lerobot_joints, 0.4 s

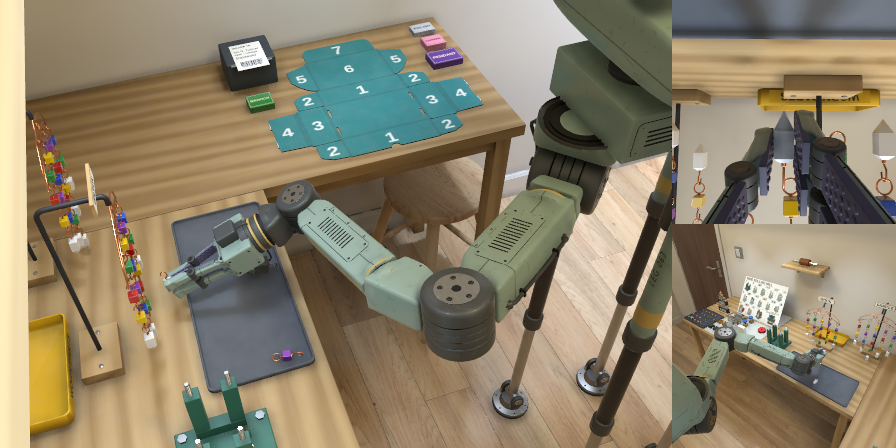R joints -41 94 100 117 -19 -73 -95, 868 -121 82, 92 1 -38, -1 100 0, 13. Torso joints 586. Base. Camera 813 715 983, -19 -68 -71, -95 30 -4
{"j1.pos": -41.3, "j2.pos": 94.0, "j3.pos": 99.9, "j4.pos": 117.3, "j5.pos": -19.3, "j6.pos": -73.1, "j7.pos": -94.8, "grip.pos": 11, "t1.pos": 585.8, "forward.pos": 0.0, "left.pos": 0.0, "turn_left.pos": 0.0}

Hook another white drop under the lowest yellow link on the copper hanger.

{"j1.pos": -41.0, "j2.pos": 90.5, "j3.pos": 103.9, "j4.pos": 115.2, "j5.pos": -3.5, "j6.pos": -72.9, "j7.pos": -99.8, "grip.pos": 8, "t1.pos": 587.7, "forward.pos": 0.1, "left.pos": 0.0, "turn_left.pos": 0.0}
